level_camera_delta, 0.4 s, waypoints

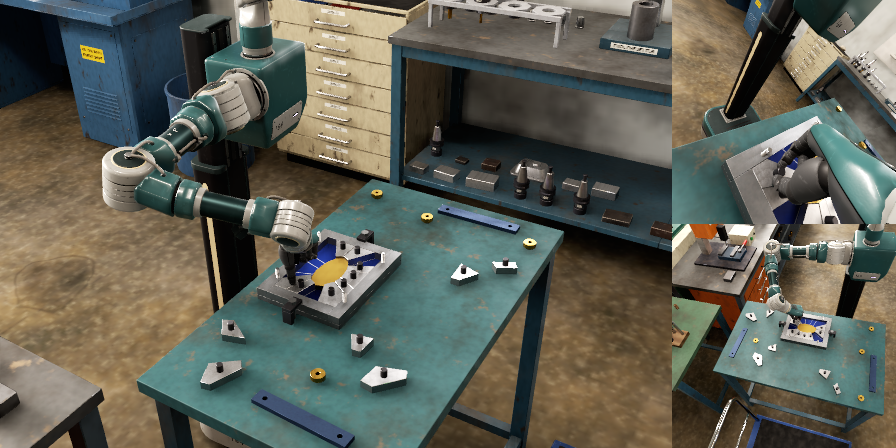R -115 948 1303, -1 100 1, 2 -1 100, 1, tips 15 36 125, 16 59 126, 7 45 63, -10 43 56, -22 42 51. Base. Camera 993, -1 53 85, 100 3 0

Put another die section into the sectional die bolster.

R500498499501500499499t503512496i502488496m500500500r500500500l500499501 B500500500
